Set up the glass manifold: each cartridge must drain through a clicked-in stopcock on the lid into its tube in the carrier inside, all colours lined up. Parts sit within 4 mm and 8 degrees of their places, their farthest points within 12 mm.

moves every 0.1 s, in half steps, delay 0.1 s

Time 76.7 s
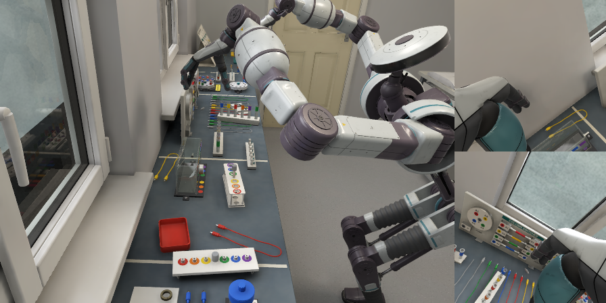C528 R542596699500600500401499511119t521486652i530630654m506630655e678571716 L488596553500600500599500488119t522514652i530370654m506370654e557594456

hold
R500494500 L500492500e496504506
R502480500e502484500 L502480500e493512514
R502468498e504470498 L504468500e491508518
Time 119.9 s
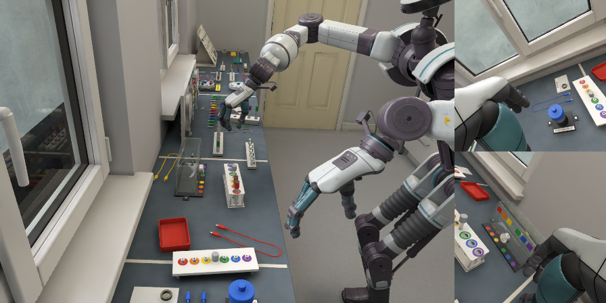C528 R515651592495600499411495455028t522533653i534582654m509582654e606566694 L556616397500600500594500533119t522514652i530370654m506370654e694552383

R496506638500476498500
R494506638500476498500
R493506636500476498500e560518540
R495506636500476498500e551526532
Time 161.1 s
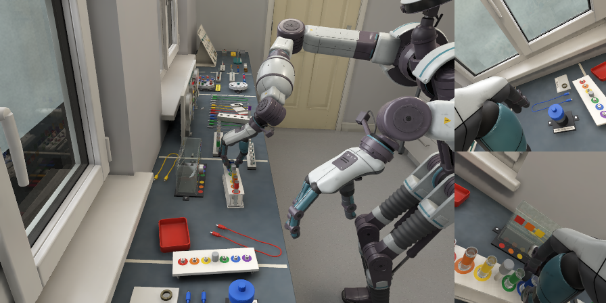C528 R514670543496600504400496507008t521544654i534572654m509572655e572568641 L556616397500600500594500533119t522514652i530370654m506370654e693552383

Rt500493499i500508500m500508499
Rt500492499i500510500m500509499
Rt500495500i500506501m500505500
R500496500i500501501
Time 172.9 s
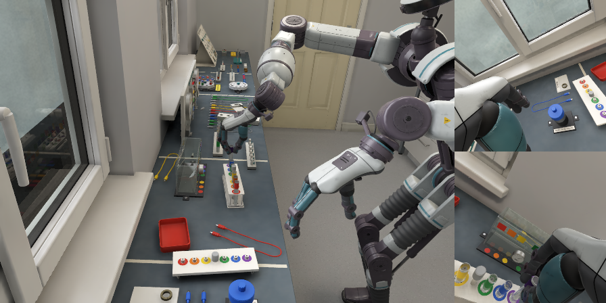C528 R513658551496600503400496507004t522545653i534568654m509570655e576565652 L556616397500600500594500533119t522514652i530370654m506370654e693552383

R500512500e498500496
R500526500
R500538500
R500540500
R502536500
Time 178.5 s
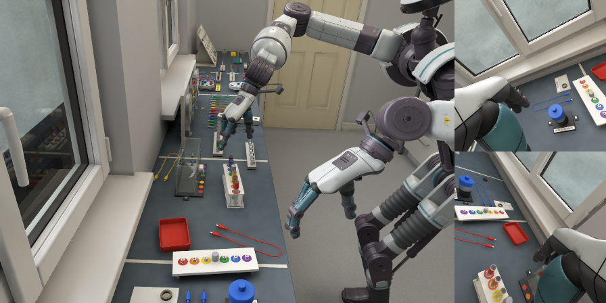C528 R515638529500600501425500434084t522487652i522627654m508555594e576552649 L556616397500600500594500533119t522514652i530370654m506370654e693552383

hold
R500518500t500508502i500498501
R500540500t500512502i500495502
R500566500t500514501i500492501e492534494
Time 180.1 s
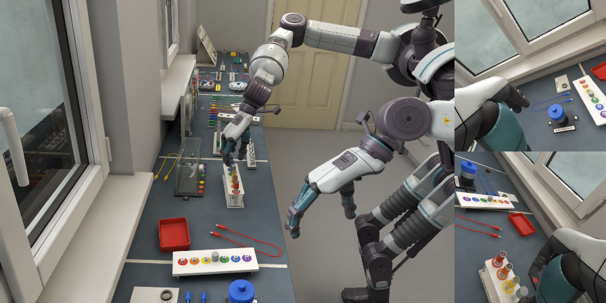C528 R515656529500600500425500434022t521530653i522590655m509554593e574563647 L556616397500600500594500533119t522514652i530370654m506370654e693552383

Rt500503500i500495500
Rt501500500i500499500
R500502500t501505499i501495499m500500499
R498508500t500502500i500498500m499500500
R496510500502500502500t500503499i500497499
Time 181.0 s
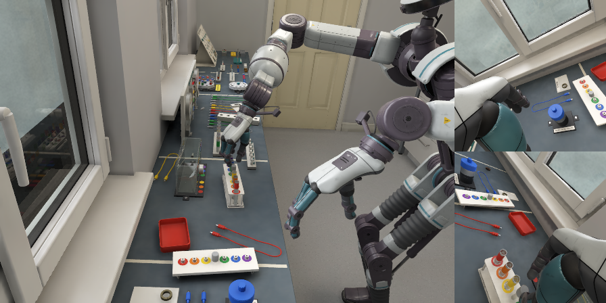C528 R515658529500600501425500434012t522535653i523582654m508554593e574563647 L556616397500600500594500533119t522514652i530370654m506370654e693552383

Rt500498501i500503501m500500501
R500504500i499505502
R500514500m500501502
R500524500i499501500
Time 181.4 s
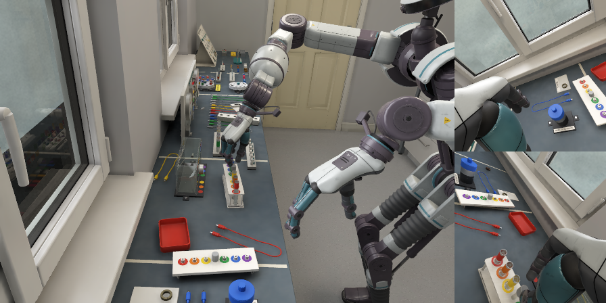C528 R515658529500600501425500434010t522537653i524580655m508554592e574564647 L556616397500600500594500533119t522514652i530370654m506370654e693552383

R500526500
R498522500
hold
hold
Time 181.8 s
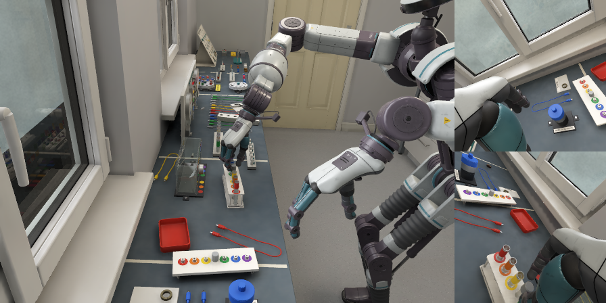C528 R515663529500600501425500434013t522535654i523581655m508554593e574567646 L556616397500600500594500533119t522514652i530370654m506370654e693552383

hold
hold
Rt500503500i500499500
R500500500t500506500i501496500
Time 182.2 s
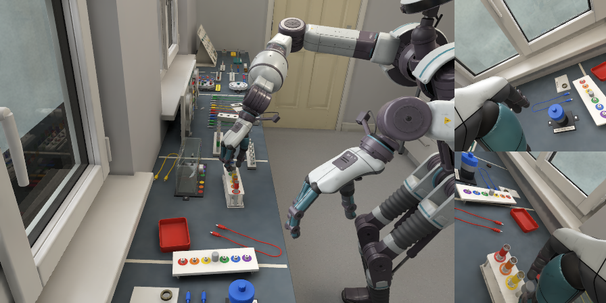C528 R515663529500600501425500434013t522535654i523581655m508554593e574567646 L556616397500600500594500533119t522514652i530370654m506370654e693552383

Rt500506499i501495500
Rt500506499i501495500
Rt499500500i500495500
Ri499500500
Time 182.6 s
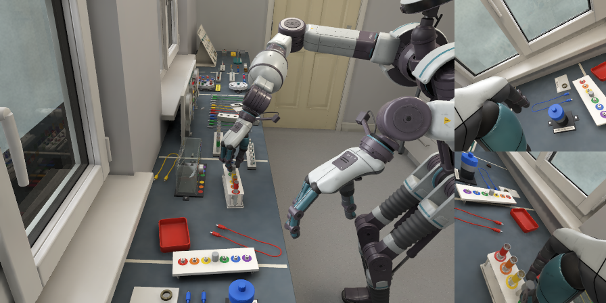C528 R515663529500600501425500434005t522541653i524576655m508554593e574567646 L556616397500600500594500533119t522514652i530370654m506370654e693552383

Rt500504499i500496499m500500499
Rt501511497i501492497m500500496
Rt502513496i502489496
Rt501512496m500500496
Rt501512497i502489497m500500496
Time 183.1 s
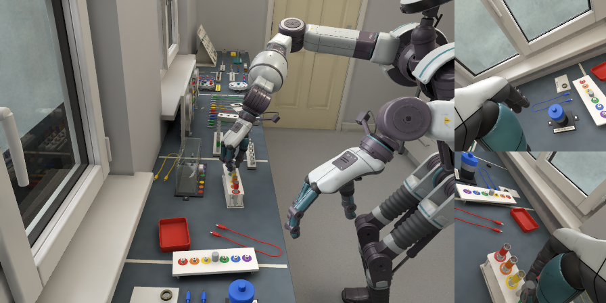C528 R515663529500600501425500434003t522541653i524575654m509554589e574568646 L556616397500600500594500533119t522514652i530370654m506370654e693552383

Rt501512497i502488497m500500496
Rm500500496
R500498500m500500496
R500490500e500486498
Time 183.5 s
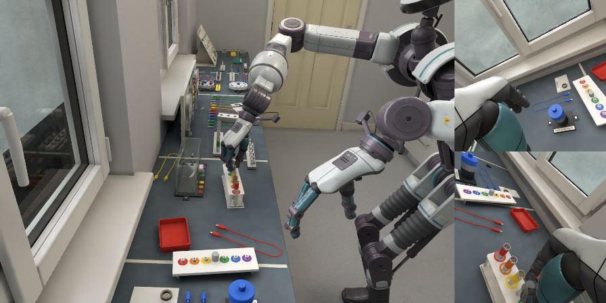C528 R515663529500600501425500434003t522542653i524575655m509555584e574568646 L556616397500600500594500533119t522514652i530370654m506370654e693552383

R500476500m500500496
R500456498500502500500
R500438500
R498420500502504500500m500501499e506446500
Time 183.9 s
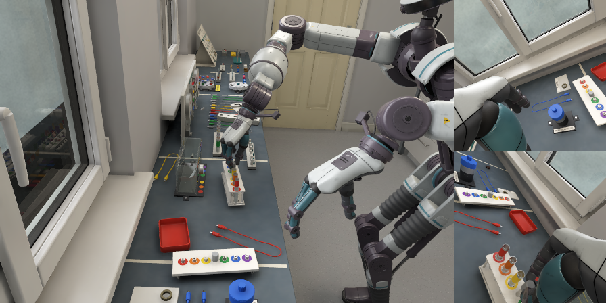C528 R514659529500600501425500434003t521542653i524575655m509555580e574564647 L555616397500600500594500533119t522514652i530370654m506370654e693552383

R496408502e508436498
R494400502502504500500e510438500
R490400504502506498500e512442502
R488402504504506498500e512446500
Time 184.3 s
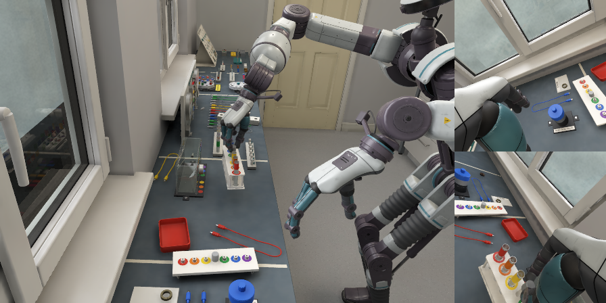C528 R513640529499600502423501436003t521542653i524575655m509556579e576552647 L556616397500600500594500533119t522514652i530370654m506370654e693552383

R482404507504504500500e512448498
R465420515502504500500e510462500
R443436524502506500500e506476498
R423464531502506500500e498496490
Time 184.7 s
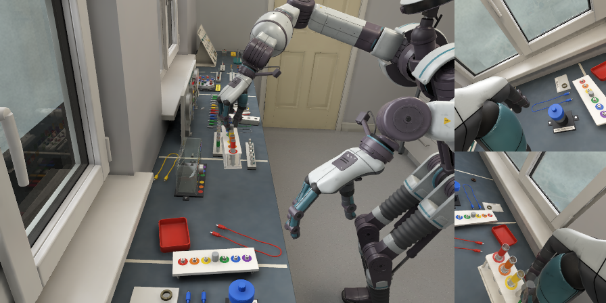C528 R509622531500600504421502439003t521542653i524575655m509556579e578542647 L556616397500600500594500533119t522514652i530370654m506370654e693552383

R413494535504504500500e489516484
R409512538504504500500e487524482
R413518537502504500500e483534481
R417516533502504502500e487528480
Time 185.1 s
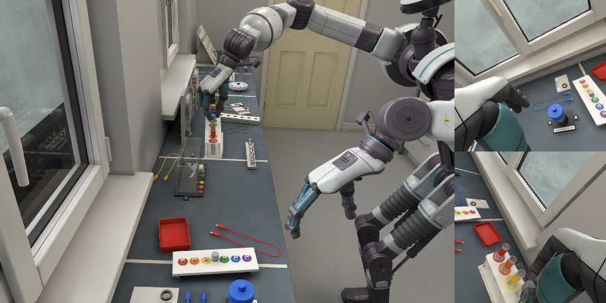C528 R492619538501600506419504442003t521542653i524575655m509556579e577545644 L556616397500600500594500533119t522514652i530370654m506370654e693552383

R427524531502504502500e485530477
R441522524502504502500e487526478
R453522520e489524482
R471520513502502502500
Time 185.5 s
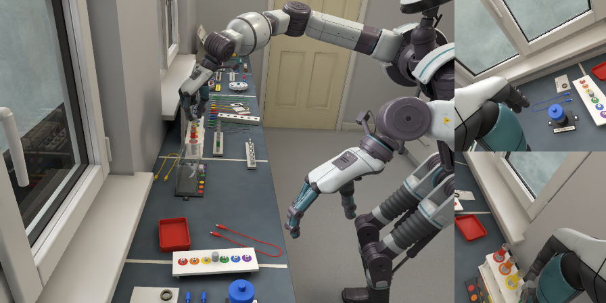C528 R476623545501600507417505444003t521542653i524575655m509556579e574551640 L556616397500600500594500533119t522514652i530370654m506370654e693552383

R484516507
R494510502t502512496
hold
hold
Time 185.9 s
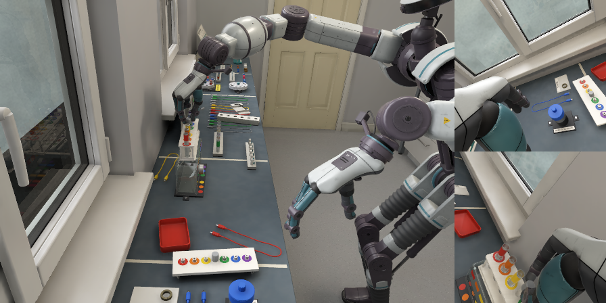C528 R472626547501600508416505445003t521542653i524575655m509556579e572554638 L555616397500600500594500533119t522514652i530370654m506370654e693552383

hold
hold
R502504498500500504500
R504508496498500506500
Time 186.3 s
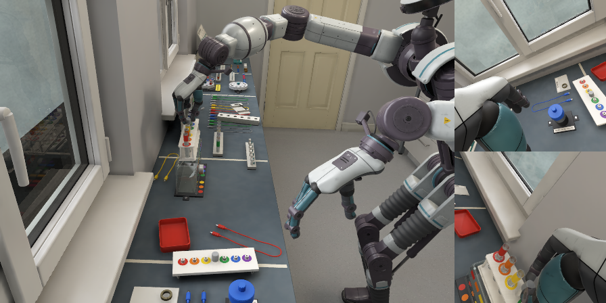C528 R472627547501600508416505445003t522542653i524575655m509556579e572554638 L556616397500600500594500533119t522514652i530370654m506370654e693552383

R506512496498498506500
R504512498
R502514498500500502500
R500512498
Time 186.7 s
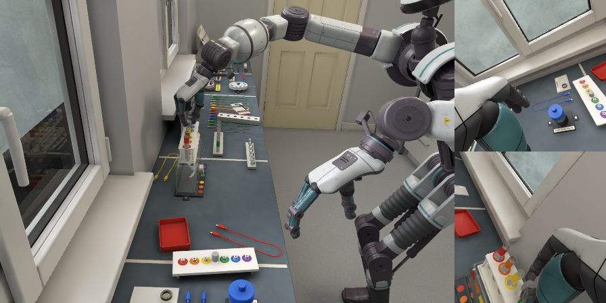C528 R472629546497600507417501445003t522542653i524575655m509556579e573555640 L556616397500600500594500533119t522514652i530370654m506370654e693552383

R500508500
hold
hold
R500496500
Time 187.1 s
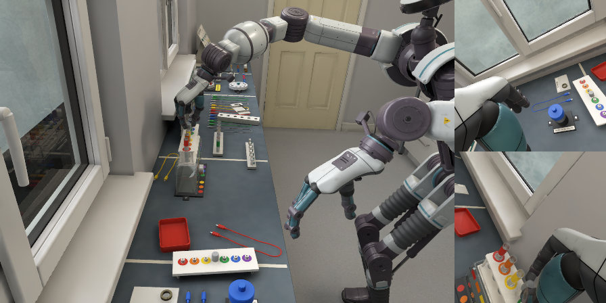C528 R472631546497600507417501445003t522542653i524575655m509556579e573556640 L555616397500600500594500533119t522514652i530370654m506370654e693552383

hold
Rt503512497
R500498498
hold
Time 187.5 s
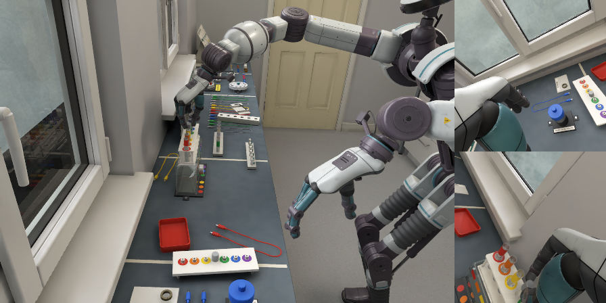C528 R472631546497600507417501445003t522542653i524575655m509556579e573556640 L556616397500600500594500533119t522514652i530370654m506370654e693552383

hold
hold
R502500496500498502500
R502502494502496502500
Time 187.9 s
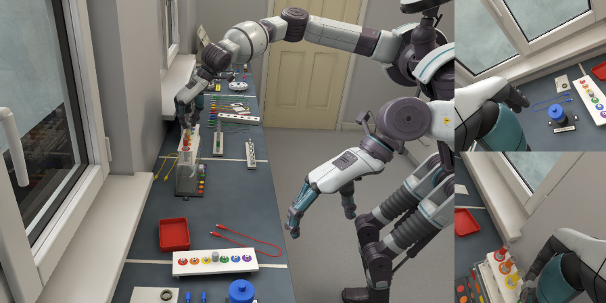C528 R472631546497600507417501445003t522542653i524575655m509556579e573556639 L556616397500600500594500533119t522514652i530370654m506370654e693552383

R500504492
R500506492502498500500
R500508494
R502510498500498502500e500498500
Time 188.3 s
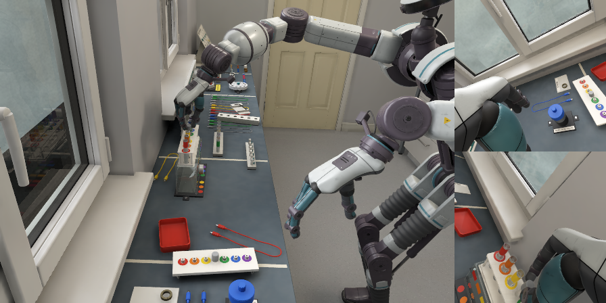C528 R472632545496600508418501443003t522542653i524575655m509556579e572556638 L556616397500600500594500533119t522514652i530370654m506370654e693552383

R502510500
R500510502
hold
R500502500
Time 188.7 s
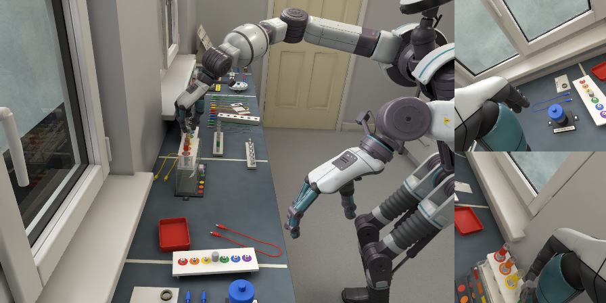C528 R472634544495600508418500442003t522542653i524575655m509556579e572557638 L556616397500600500594500533119t522514652i530370654m506370654e693552383

hold
hold
R500510504496500498500
R500522510492500498500
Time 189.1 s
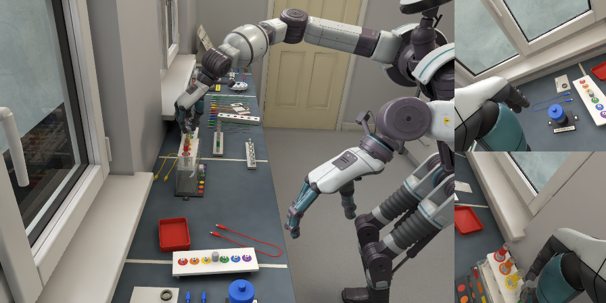C528 R472635544495600508418500442003t522542653i524575655m509556579e572557638 L556616397500600500594500533119t522514652i530370654m506370654e693552383

R499534516490500498500
R501540514488500500500
R500548510492500500500e503532516
R500552504e498526500
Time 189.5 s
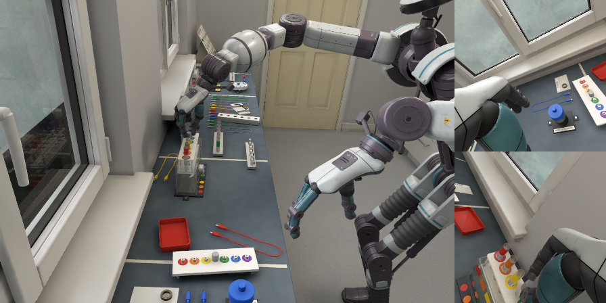C528 R472641547496600502418497443003t523542653i524575655m509556579e573563642 L556616397500600500594500533119t522514652i530370654m506370654e693552383

R500552498e496524492
R500554498e496528492
R500550500e498528496
R500536500e498520496
